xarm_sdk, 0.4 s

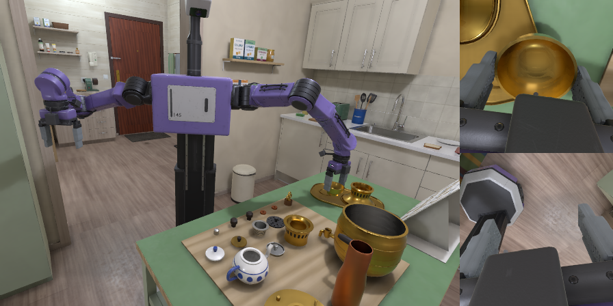R 320 -430 285, 0 0 -100, 0 -100 0, 94. L 192 658 96, 0 0 -100, 45 -89 0, 89. Base. Camera 1157 112 578, -94 6 -34, 4 100 6
right.set_servo_cartesian([319.7, -429.8, 284.5, -180.0, 0.0, 0.0])
right.set_gripper_position(850)
left.set_servo_cartesian([191.9, 658.1, 96.2, -179.9, 0.0, 27.0])
left.set_gripper_position(805)
base.move(0.0, 0.0, 0.0)

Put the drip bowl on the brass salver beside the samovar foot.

right.set_servo_cartesian([320.8, -428.8, 284.4, -180.0, 0.0, 0.0])
left.set_servo_cartesian([190.0, 658.2, 96.8, -180.0, 0.0, 27.0])
left.set_gripper_position(630)
base.move(0.0, 0.0, 7.7)
